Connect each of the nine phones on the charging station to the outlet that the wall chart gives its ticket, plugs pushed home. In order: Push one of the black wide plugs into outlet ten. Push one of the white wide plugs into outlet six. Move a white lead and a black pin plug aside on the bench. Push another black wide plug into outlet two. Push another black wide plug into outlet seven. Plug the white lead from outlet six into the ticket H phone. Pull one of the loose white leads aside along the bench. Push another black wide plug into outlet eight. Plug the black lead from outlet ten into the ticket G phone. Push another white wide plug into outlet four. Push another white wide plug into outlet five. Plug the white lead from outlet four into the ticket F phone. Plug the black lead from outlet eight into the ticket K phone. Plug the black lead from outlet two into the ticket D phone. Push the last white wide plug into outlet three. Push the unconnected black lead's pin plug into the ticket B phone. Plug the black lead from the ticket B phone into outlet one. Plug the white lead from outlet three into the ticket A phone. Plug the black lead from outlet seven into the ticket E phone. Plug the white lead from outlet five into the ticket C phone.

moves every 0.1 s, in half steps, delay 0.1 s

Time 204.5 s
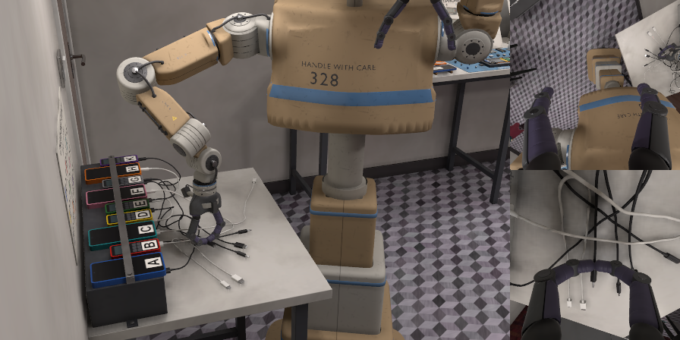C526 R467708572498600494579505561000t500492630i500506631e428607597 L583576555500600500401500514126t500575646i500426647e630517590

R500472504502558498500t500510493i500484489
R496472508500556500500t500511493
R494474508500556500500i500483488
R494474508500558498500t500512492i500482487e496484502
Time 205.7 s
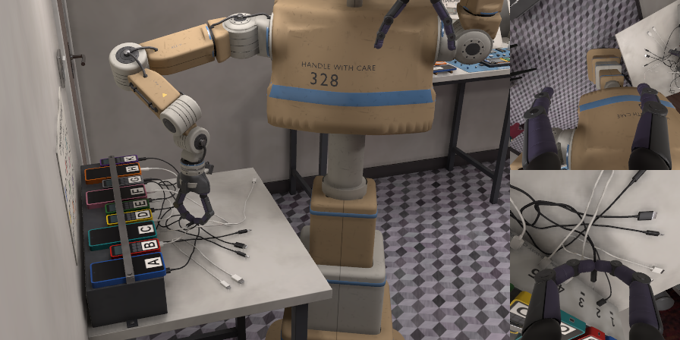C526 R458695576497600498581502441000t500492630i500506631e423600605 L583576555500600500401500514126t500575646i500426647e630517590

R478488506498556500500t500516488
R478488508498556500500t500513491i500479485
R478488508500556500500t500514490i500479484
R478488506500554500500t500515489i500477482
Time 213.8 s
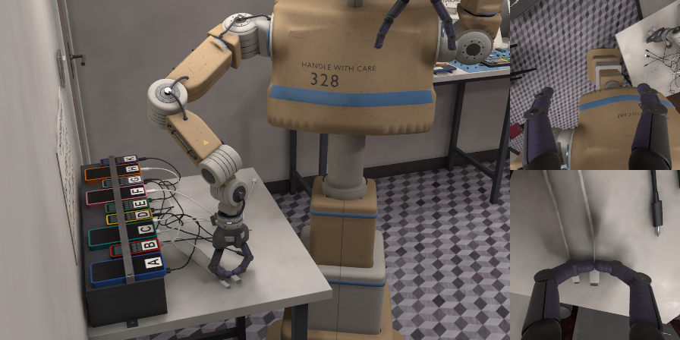C526 R484716545500600496586503551000t500492630i500506631e449614574 L583576555500600500401500514126t500575646i500426647e630517590

Rt500504498i500493496
Rt500505497i500492495
R502496502
R502486504i500490494
R498474508500504502500t500506496e494480496
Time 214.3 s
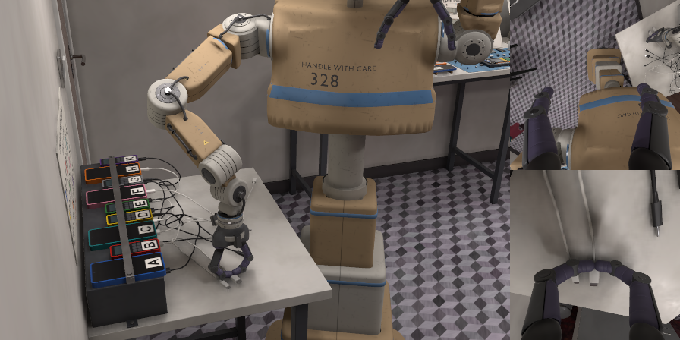C526 R484715545499600495586503551000t500492630i500506631e449613574 L583576555500600500401500514126t500575646i500426647e630517590

R496468516500516500500t500507496i500489493
R492468522502532500500
R484474528502546500500t500508495i500487492
R476480528500554500500
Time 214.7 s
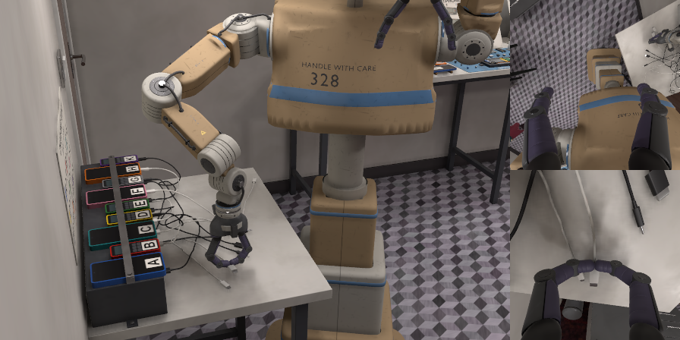C526 R481709549498600496595503531000t500492630i500506631e444610576 L583576555500600500401500514126t500575646i500426647e630517590

R470484526500556498500i500486491
R468488520500556498500t500509494i500485490
R468490516502558500500
R468490512502558500500t500510493i500484489
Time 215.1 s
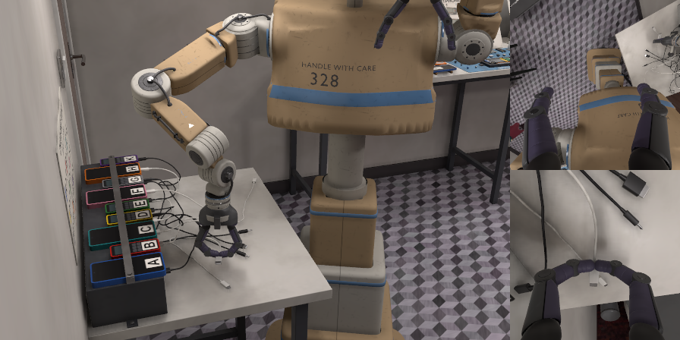C526 R474707554498600497599502488000t500492630i500506631e438610582 L583576555500600500401500514126t500575646i500426647e630517590

R468490510500558500500i500483488
R468490508500556500500
R468492508500558500500t500512492i500482487
R466492508500558500500e484490518
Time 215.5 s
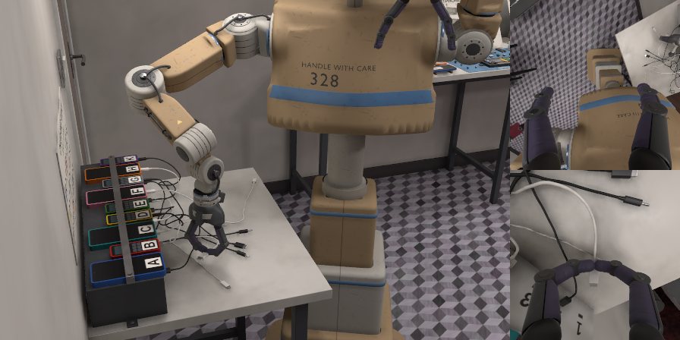C526 R467705555497600499585502447000t500492630i500506631e434609587 L583576555500600500401500514126t500575646i500426647e630517590

R466492506498558500500t500512491i500480485
R466492504498556500500
R462494504500556500500t500513490i500479484
R460496504500556500500
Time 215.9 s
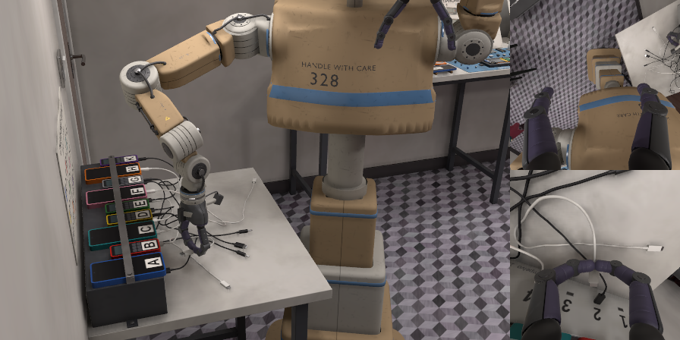C526 R458705556497600499554501416000t500492630i500506631e431608592 L583576555500600500401500514126t500575646i500426647e630517590

R464502502498548500500t500514490i500478483
R468508502498538500500t500515489i500477482
R480512500500522500500
R488516500500510500500i500476481
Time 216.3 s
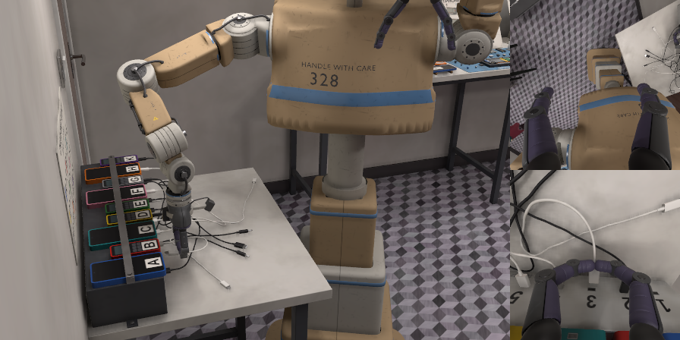C526 R451707556497600500528501404000t500492630i500506631e430608595 L583576555500600500401500514126t500575646i500426647e630517590

R496510500t500516488i500475480
hold
hold
hold
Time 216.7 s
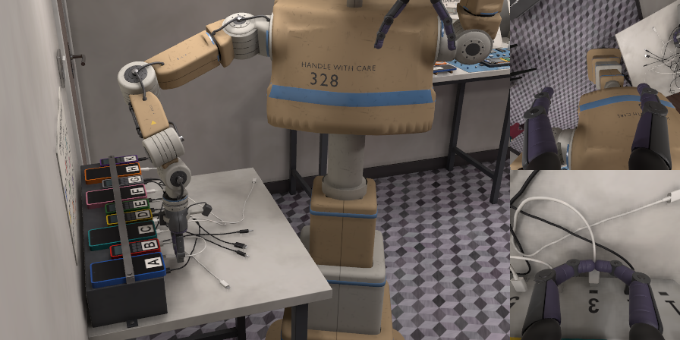C526 R450708556497600500527500404000t500492630i500506631e430609595 L583576555500600500401500514126t500575646i500426647e630517590

R500496502
R496496500
R492498498
R492498498
R494496500
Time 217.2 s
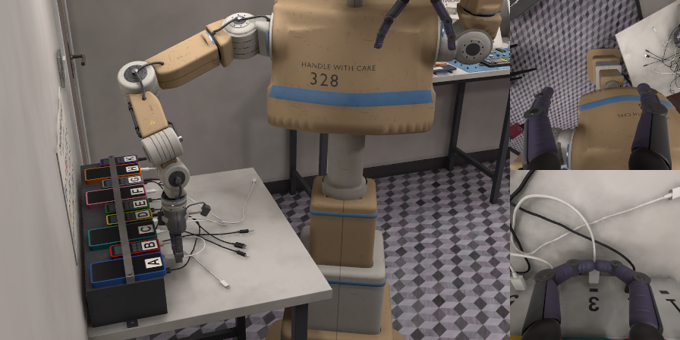C526 R449709555497600500528500404000t500492630i500506631e430609595 L583576555500600500401500514126t500575646i500426647e630517590

R494496500
R494496500
R494492500
R494490498
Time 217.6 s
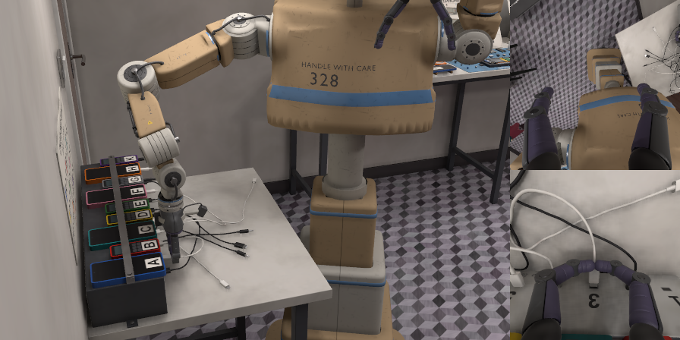C526 R447708555497600500528500404000t500492630i500506631e429609595 L583576555500600500401500514126t500575646i500426647e630517590

R492490498t500517487i500474479
R490488498
R488490498
R486492496
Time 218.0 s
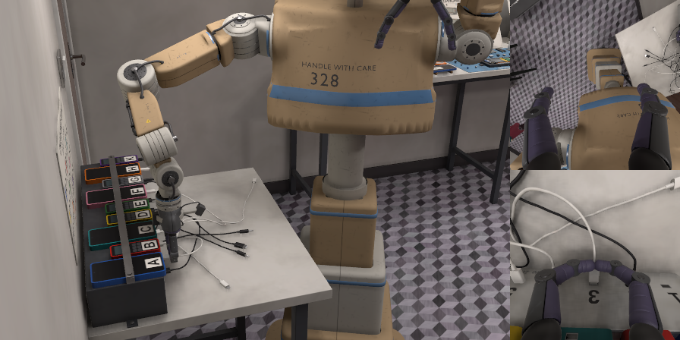C526 R447707554498600500528501404000t500492631i500506632e429608595 L583576555500600500401500514126t500575646i500426647e630517590

R484492496
R482492496
hold
hold
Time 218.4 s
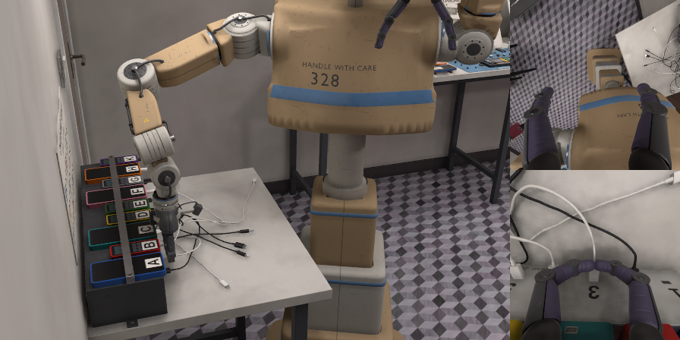C526 R445707554498600500528501404000t500492631i500506632e429608595 L583576555500600500401500514126t500575646i500426647e630517590

hold
R496496500t500516487i500475479
R504496502t500509492i500485487
R506496504t500498498i500500496
